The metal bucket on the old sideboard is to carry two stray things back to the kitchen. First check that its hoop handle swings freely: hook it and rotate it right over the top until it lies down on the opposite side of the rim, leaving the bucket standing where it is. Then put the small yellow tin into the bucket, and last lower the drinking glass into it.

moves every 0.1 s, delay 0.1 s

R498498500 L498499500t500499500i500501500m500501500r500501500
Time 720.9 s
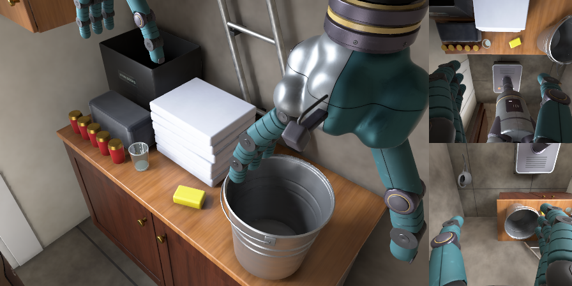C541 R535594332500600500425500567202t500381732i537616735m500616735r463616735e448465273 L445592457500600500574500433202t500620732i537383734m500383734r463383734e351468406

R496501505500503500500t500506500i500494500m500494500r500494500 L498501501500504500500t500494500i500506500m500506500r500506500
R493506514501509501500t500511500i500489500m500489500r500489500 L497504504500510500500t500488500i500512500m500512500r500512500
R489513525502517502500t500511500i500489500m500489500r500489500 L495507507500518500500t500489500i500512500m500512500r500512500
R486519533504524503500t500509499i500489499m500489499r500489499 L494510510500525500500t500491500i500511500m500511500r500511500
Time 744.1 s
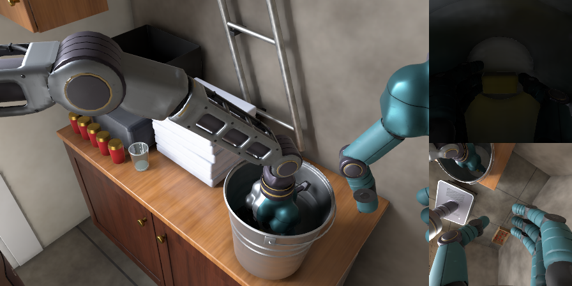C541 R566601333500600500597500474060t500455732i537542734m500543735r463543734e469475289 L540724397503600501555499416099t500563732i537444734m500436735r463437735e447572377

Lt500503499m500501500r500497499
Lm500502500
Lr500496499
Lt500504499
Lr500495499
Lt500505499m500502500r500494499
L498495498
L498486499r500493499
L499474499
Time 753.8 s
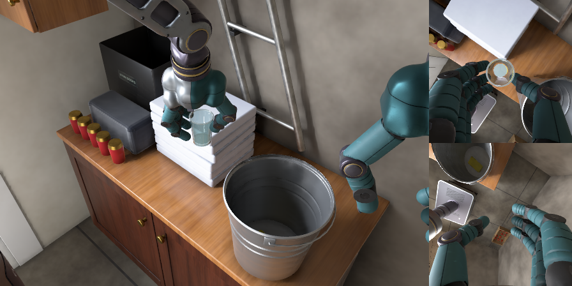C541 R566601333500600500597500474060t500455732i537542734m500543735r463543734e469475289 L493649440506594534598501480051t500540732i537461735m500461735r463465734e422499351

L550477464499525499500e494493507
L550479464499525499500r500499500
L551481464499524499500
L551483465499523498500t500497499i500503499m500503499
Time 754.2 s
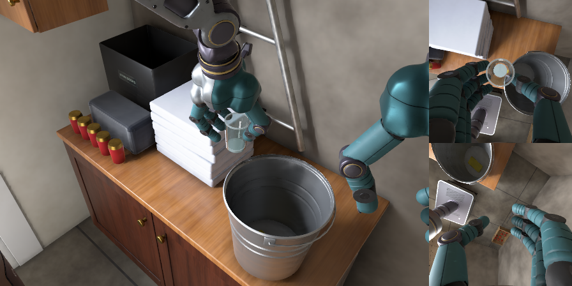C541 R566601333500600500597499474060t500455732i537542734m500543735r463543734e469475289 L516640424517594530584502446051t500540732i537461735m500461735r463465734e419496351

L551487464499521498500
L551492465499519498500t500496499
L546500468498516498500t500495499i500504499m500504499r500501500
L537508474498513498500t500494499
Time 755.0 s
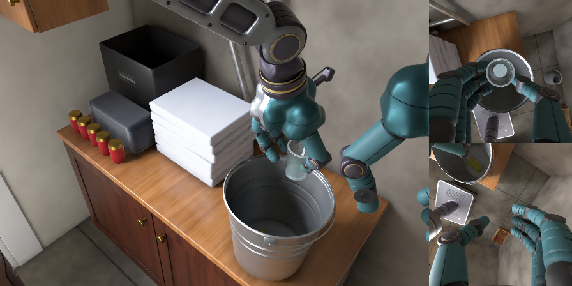C541 R566601333500600500597499474060t500455732i537542734m500543735r463543734e468475289 L548642402527594519554502416051t500540732i537461735m500461735r463465734e428507356

Lm500503499r500499500
Li500503499
hold
L498499501
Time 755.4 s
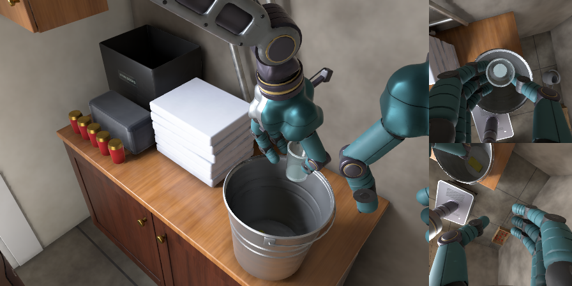C541 R566601333500600500597500474060t500455732i537542734m500543735r463543734e469475289 L548642402529594519554500416051t500540732i537461735m500461735r463465734e427506357

hold
Li500504499
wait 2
L498497500
L497497500
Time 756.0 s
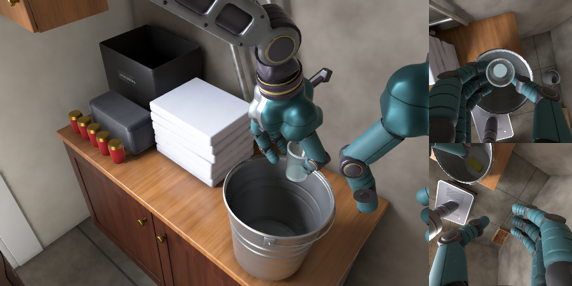C541 R566601333500600500597500474060t500455732i537542734m500543735r463543734e469475289 L548642402529594519555500416051t500540732i537461735m500461735r463464734e427506357

hold
hold
hold
L498506499
L497517499
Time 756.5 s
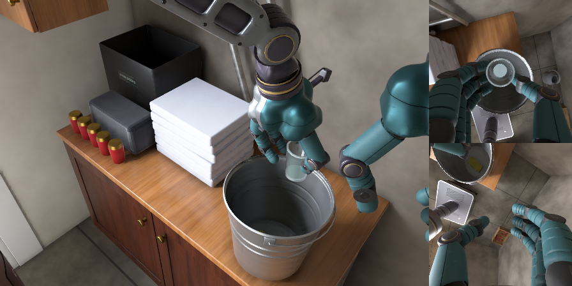C541 R566601333500600500597500474060t500455732i537542734m500543735r463543734e469475289 L547642402529594519555500416051t500540732i537461735m500461735r463464734e427506357

L497531499
L497538498
L497545498
L498547498
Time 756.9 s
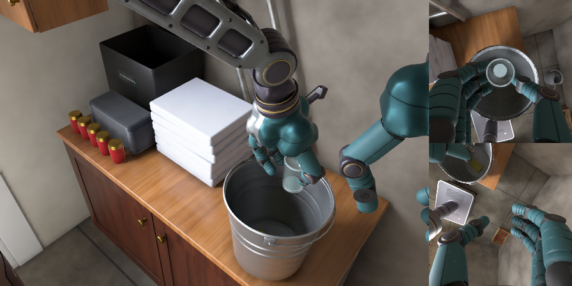C541 R566601333501600500597499474060t500455732i537542734m500543735r463543734e469475289 L547655402528594518555500416051t500540732i537461735m500461735r463464734e431512357

L498549499
L498549499
L498549500
L498548500
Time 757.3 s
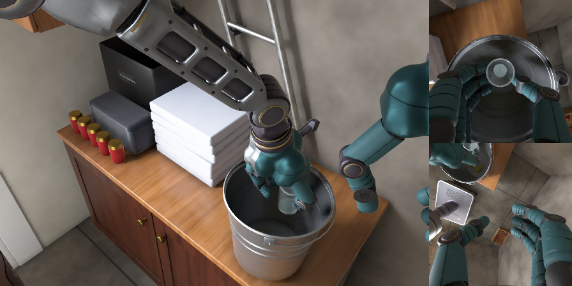C541 R566601333501600500597499474060t500455732i537542734m500543735r463543734e468475289 L547677401528594518555500416051t500540732i537461735m500461735r463464734e438525358

L498548500
L498547499
L499541499
L499533500
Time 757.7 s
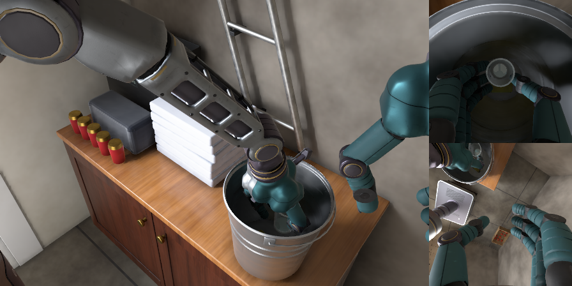C541 R566601333501600500597499474060t500455732i537542734m500543735r463543734e468475289 L547697401527594518555500416051t500540732i537461735m500461735r463464734e444540359

L499522500
L498513499
L499507499
L499505499
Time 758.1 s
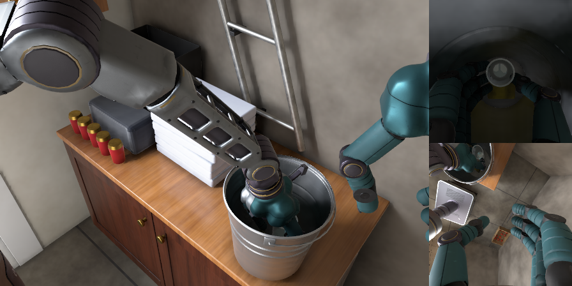C541 R566601333501600500597499474060t500455732i537542734m500543735r463543734e468475289 L547711401528594518555500416051t500540732i537461735m500461735r463464734e446550359

L499502499
L499499500
hold
hold
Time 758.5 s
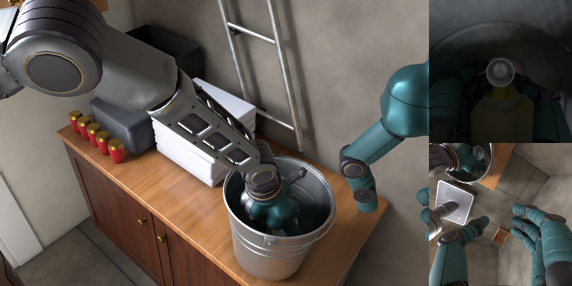C541 R566601333500600500597500474060t500455732i537542734m500543735r463543734e469475289 L547713401529594518555500416051t500540732i537461735m500461735r463464734e446551359

Li500503500m500503500
Lt500499500i500501500m500501500
Lt500501500i500499500m500499500
Lt500502500m500499500r500498500
Lt500502500i500498500m500498500r500497500
Lt500503500i500498500m500497500r500497500
Lt500506500i500495500m500494500r500493500
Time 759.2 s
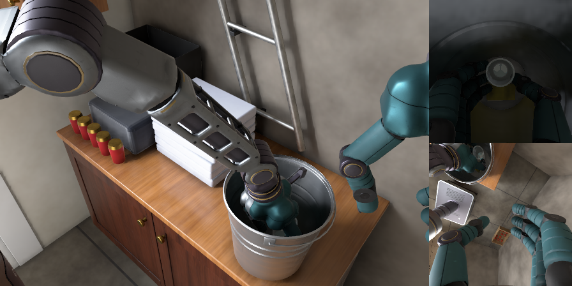C541 R566601333500600500597500474060t500455732i537542734m500543735r463543734e469475289 L547713401529594518555499416054t500542732i537459735m500459735r463463734e446551359

Lt500511500i500490500m500490500r500488501
Lt500511500i500491500m500491500r500488501
Lr500492500
hold
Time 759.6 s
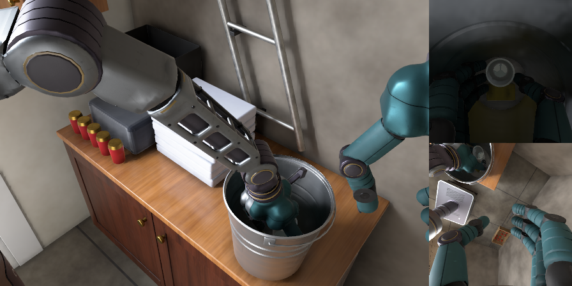C541 R566601333500600500597500474060t500455732i537542734m500543735r463543734e469475289 L547713401529594518555500416070t500550732i537452735m500451735r463454735e446551359

hold
L499497500r500499500
L499489500e499497503
L499481500e498491502
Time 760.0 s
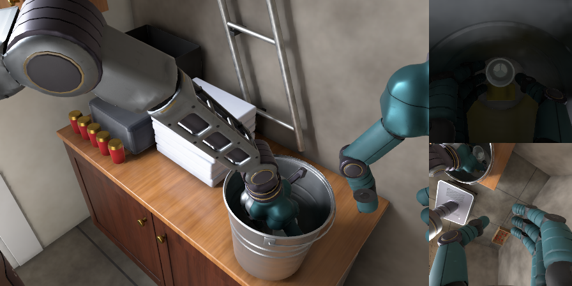C541 R566601333500600500597500474060t500455732i537542734m500543735r463543734e469475289 L547713401529594518555500416079t500555732i537448735m500448735r463448734e446551359

L499474500e497487500
L497474500e497487500
L498470500e496484500
L499467500e495483499
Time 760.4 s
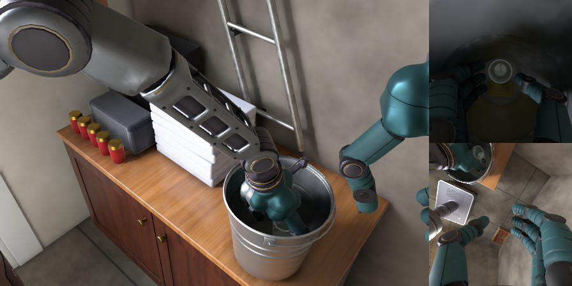C541 R566601333500600500597500474060t500455732i537542734m500543735r463543734e469475289 L547703401529594518555499416079t500555732i537448735m500448735r463448734e445543359

L499459499e493478498
L499450500e490472498
L498441500e487468498
L498437500e486468498
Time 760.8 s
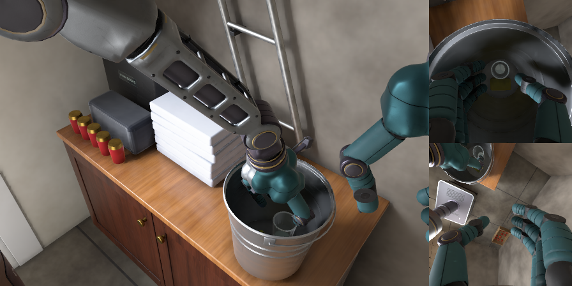C541 R566601333500600500597500474060t500455732i537542734m500543735r463543734e469475289 L547684401530594518555499416079t500555732i537448735m500448735r463448734e440531358

L499436500e485470498
L499436500e485471498
L493438498e483470497
L485440497e479467496
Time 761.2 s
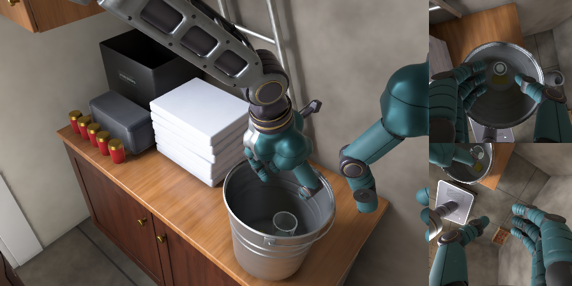C541 R566601333500600500597500474060t500455732i537542734m500543735r463543734e469475289 L546661401530594518554499416079t500555732i537448735m500448735r463448734e432514357

L471447494
L460456492
L457468491
L460478492
